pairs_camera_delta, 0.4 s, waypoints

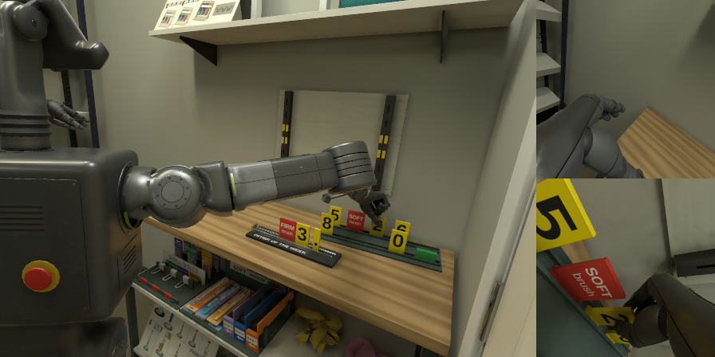R 379 148 970, 51 86 5, 47 -33 82, 0, tips 15 36 124, 16 53 126, 6 44 74, -10 40 65, -21 39 59. L -639 -190 975, 75 51 43, 34 27 -90, 96, tips 15 12 123, 21 -106 124, 4 -106 125, -13 -107 122, -28 -104 102. Base. Camera 1308, 5 -96 -27

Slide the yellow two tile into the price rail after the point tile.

R: position x=-13 y=-24 z=-18 rotation rx=-0.1 ry=+0.1 rz=+0.0 thumb thumb_x=+1 thumb_y=+11 thumb_z=-4 index index_x=+2 index_y=-12 index_z=-5 middle middle_x=+0 middle_y=+0 middle_z=-5 ring ring_x=+0 ring_y=+0 ring_z=-4 little little_x=+1 little_y=+0 little_z=-4 | L: position x=+0 y=+0 z=+0 rotation rx=+0.0 ry=+0.0 rz=+0.0
